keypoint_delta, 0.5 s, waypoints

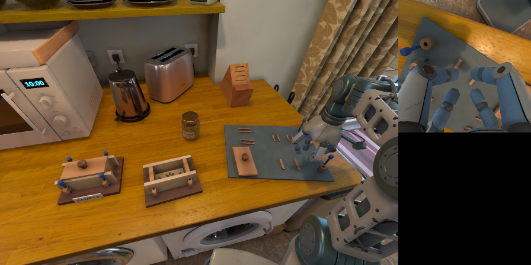R 402 499 396, -1 100 0, -96 -1 26, 33, tips 0 -26 157, 26 0 158, 0 27 157, -26 0 158. Base. Head 21 45. Camera 624, 0 71 71, 100 0 0

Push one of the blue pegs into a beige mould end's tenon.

R610509512508501509496501489t500500500i500500500m500500500r500500500 B500500500
